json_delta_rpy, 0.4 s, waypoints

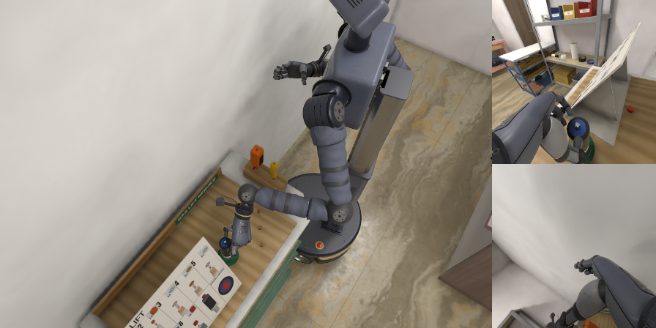R 265 -58 379, -5 96 28, 99 1 15, 96, tips 15 -12 123, 21 106 124, 4 106 125, -13 107 122, -28 104 102. L 252 606 164, 39 30 -87, 60 -80 0, 27, tips 15 -15 109, 17 -69 108, 6 -44 66, -10 -41 59, -22 -41 53. Camera -21 972 1500, 22 -46 -86, -92 -40 -2

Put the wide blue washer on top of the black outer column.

{"right": {"position": {"x": 0.3, "y": 0.2, "z": 0.0}}, "left": {"position": {"x": 0.1, "y": 0.3, "z": -1.0}, "rotation": {"roll": 0.1, "pitch": 0.1, "yaw": 0.0}, "grip": 0.36, "thumb": {"thumb_x": -2.5, "thumb_y": 4.7, "thumb_z": 3.8}, "index": {"index_x": -0.8, "index_y": -7.2, "index_z": -0.1}, "middle": {"middle_x": 0.0, "middle_y": 0.0, "middle_z": 7.6}, "ring": {"ring_x": 0.0, "ring_y": 2.2, "ring_z": 4.9}, "little": {"little_x": 0.9, "little_y": 2.3, "little_z": 5.3}}}
